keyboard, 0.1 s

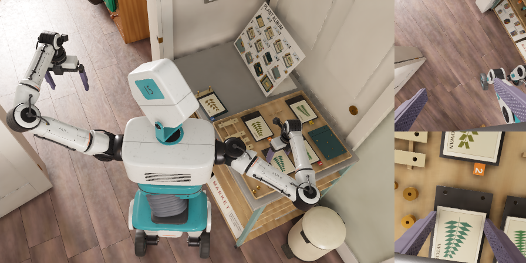R 444 1448 761, 0 100 0, 91 0 42, 91. L -481 1163 917, 0 100 0, 100 0 -2, 128. Base. Camera 1476, 4 85 52, 100 -4 0

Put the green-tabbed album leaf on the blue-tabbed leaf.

R> a1 r11 w1 x10
